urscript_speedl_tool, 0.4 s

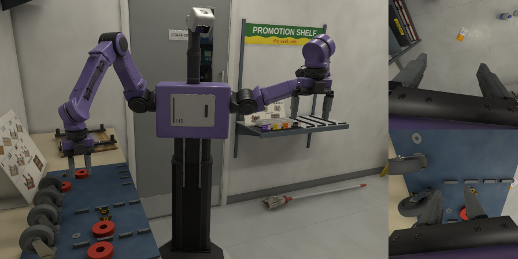R -381 398 847, 0 100 1, 86 0 51, 39. L 387 193 876, 0 100 0, 100 0 -1, 94. Base. Camera 550, 0 27 96, 100 -2 0

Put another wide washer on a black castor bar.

speedl(in_tool([-0.172, -0.077, 0.035, -0.01, 0.00, -1.16]), a=5) # right
rq_move(149) # right
speedl(in_tool([0.000, 0.000, 0.000, 0.00, 0.00, 0.00]), a=5) # left
rq_move(0) # left
set_base([0.000, 0.000, 0.000])
